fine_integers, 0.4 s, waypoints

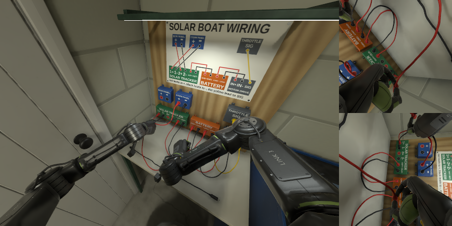R 434 -114 120, 27 -71 -65, 96 26 12, 3, tips 17 34 107, 18 58 109, 6 45 64, -10 42 57, -22 42 52. L 585 132 163, 81 46 -37, -25 84 49, 3, tips 18 -33 107, 18 -57 109, 6 -45 63, -10 -43 56, -22 -42 51. Base. Head -2 39. Camera 110 -2 644, 77 -3 -63, -3 -100 0
43367,-11354,12000,14639,18167,-5432,296,1733,3370,10651,1835,5819,10856,630,4513,6385,-978,4250,5702,-2176,4166,5184,58464,13243,16335,447,20205,6990,326,1780,-3291,10703,1820,-5702,10944,638,-4532,6336,-1031,-4306,5634,-2209,-4168,5130,0,0,0,-336,6818

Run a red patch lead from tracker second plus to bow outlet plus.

41755,-10345,12225,14515,18263,-5381,0,1777,3872,10440,1923,5314,10627,632,4513,6396,-1070,4255,5610,-2143,4166,5195,59170,12824,16829,1136,20039,7120,0,1800,-3762,10424,1923,-5017,10566,638,-4509,6296,-1075,-4342,5576,-2161,-4148,5108,-11,-1,-5,-325,6807
